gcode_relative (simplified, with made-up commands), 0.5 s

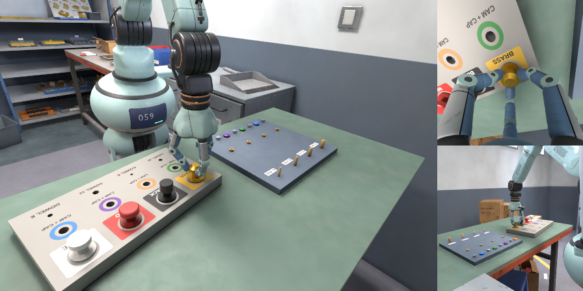R 509 -65 65, 1 0 -100, 65 76 0, 24, tips 0 -20 146, 18 10 146, -17 10 146. Base. Camera 922 -316 383, -70 53 -47, 59 81 4

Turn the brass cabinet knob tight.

G91 G1 X-0.3 Y-0.2 Z-0.2 A0.5 B0.2 C-61.6 S31.0
